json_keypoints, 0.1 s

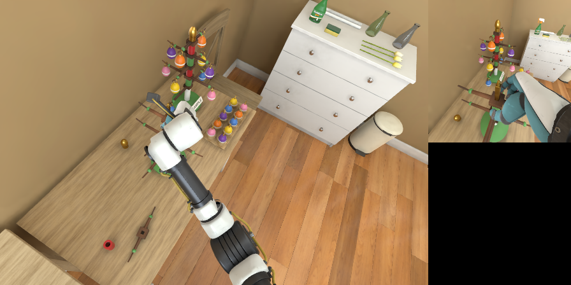R 600 -603 307, 53 0 -85, 1 -100 1, 30, tips 14 16 124, 15 78 126, 6 44 68, -10 42 60, -21 39 54. Base. Camera 342 -238 904, 13 -52 -84, -86 -48 16
{"arm": {"points": [536.6, -603.5, 408.9, 599.3, -578.4, 306.6, 600.0, -628.2, 307.0], "thumb": [14.5, 16.0, 124.2], "index": [14.8, 77.6, 125.5], "middle": [6.3, 44.1, 67.7], "ring": [-9.6, 42.5, 59.6], "little": [-21.4, 39.2, 53.7]}, "base": [0.0, 0.0, 0.000]}

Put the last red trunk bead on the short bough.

{"arm": {"points": [536.5, -603.5, 409.2, 599.2, -578.1, 306.9, 599.9, -628.7, 307.3], "thumb": [14.6, 15.3, 124.2], "index": [14.5, 78.1, 125.6], "middle": [6.3, 44.1, 72.7], "ring": [-9.7, 40.4, 63.6], "little": [-21.0, 39.5, 55.9]}, "base": [0.0, 0.1, 0.000]}
